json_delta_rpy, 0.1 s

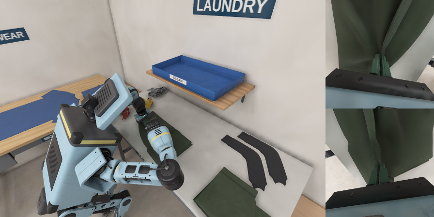R 434 -218 60, 17 1 -98, 98 -14 17, 5. L 477 22 60, 16 0 -99, -99 0 -16, 4. Base. Camera 73 -795 860, 46 66 -59, 80 -60 -6

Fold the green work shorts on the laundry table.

{"right": {"position": {"x": 0.7, "y": 0.8, "z": -0.1}, "grip": 0.00}, "left": {"position": {"x": 0.6, "y": 0.7, "z": 0.0}, "grip": 0.06}, "base": {"forward": -0.7, "left": -1.1, "turn_left": 0.0}}
